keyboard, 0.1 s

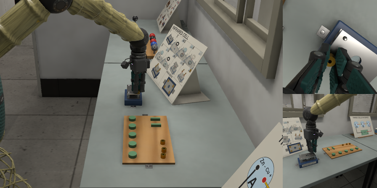R -3 647 1427, 0 100 0, -34 0 94, 12. Camera 728, 1 43 90, 100 -2 0

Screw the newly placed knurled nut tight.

> z10
